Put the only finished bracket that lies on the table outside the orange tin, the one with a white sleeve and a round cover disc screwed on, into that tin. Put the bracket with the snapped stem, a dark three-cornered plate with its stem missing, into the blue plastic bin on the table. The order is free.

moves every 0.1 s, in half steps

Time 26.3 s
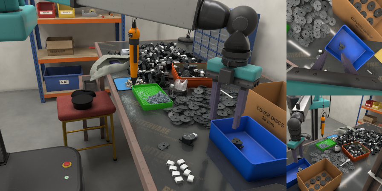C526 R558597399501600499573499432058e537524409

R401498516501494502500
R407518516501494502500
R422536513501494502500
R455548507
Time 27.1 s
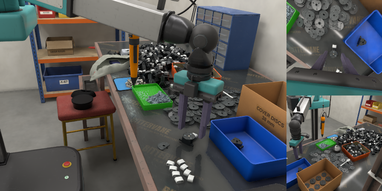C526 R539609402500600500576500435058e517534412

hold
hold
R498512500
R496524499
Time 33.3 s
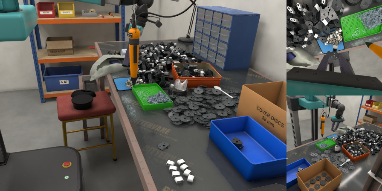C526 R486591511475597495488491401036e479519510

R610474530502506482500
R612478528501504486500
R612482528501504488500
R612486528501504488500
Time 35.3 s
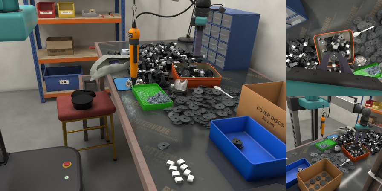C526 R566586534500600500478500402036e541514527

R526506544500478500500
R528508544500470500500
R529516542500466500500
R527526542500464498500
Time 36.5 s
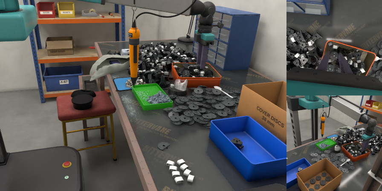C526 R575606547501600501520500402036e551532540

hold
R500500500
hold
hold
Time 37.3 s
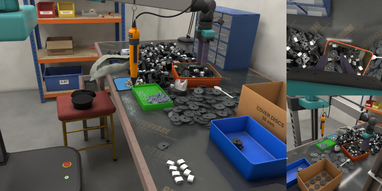C526 R575600547501600501520500402047e551528540

R500412500500500502500
R498404500
R500408500
R500428500
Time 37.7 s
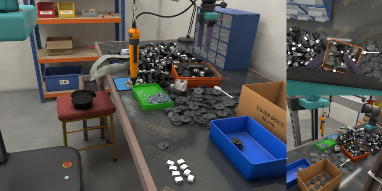C526 R575582547500600500520500402080e551511540

R500452500
R500478500
R500492500
hold
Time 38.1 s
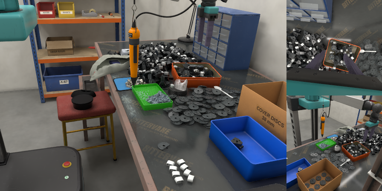C526 R575576547500600500520500402080e551506540

hold
hold
hold
hold
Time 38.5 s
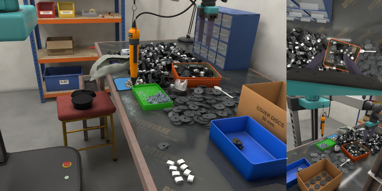C526 R575576547500600500520500402080e551506540

hold
hold
hold
hold
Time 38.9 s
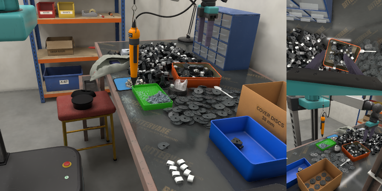C526 R575576547500600500520500402080e551506540

done
